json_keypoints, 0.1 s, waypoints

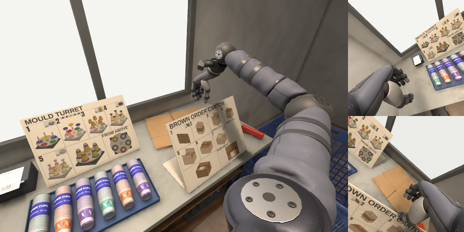R 424 -661 1079, -12 3 -99, 96 -24 -12, 39, tips 15 20 124, 21 74 125, 4 74 125, -12 75 122, -27 77 109. L 490 119 1200, 0 0 -100, -99 14 0, 30, tips 15 -24 125, 21 -70 125, 4 -69 125, -12 -70 122, -27 -72 109. Base. Head -51 33. Camera 106 -70 1410, 53 -66 -54, -78 -62 0
{"right": {"points": [437.9, -663.9, 1197.8, 395.1, -653.6, 1082.3, 452.3, -667.6, 1075.1], "thumb": [15.3, 19.9, 124.1], "index": [21.0, 73.9, 125.1], "middle": [4.1, 74.4, 125.2], "ring": [-12.4, 75.0, 121.8], "little": [-27.5, 76.7, 109.3]}, "left": {"points": [490.0, 118.9, 1319.7, 465.6, 122.4, 1199.6, 515.1, 115.6, 1199.7], "thumb": [15.2, -24.4, 124.5], "index": [20.9, -69.6, 125.4], "middle": [4.1, -69.2, 125.1], "ring": [-12.4, -69.9, 121.7], "little": [-27.4, -71.8, 109.2]}, "base": [0.0, 0.0, 0.000], "head": [-0.897, 0.570]}

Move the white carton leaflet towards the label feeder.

{"right": {"points": [433.9, -662.2, 1191.9, 394.8, -653.1, 1075.9, 444.7, -665.0, 1069.7], "thumb": [15.5, 24.5, 124.7], "index": [21.0, 69.8, 125.6], "middle": [4.1, 70.5, 125.6], "ring": [-12.4, 70.2, 121.8], "little": [-27.5, 72.9, 109.3]}, "left": {"points": [490.3, 119.8, 1319.6, 466.1, 123.3, 1199.6, 515.0, 116.5, 1199.7], "index": [20.9, -69.4, 125.1], "middle": [4.1, -70.3, 125.4], "ring": [-12.4, -69.8, 121.7], "little": [-27.3, -71.5, 109.1]}}
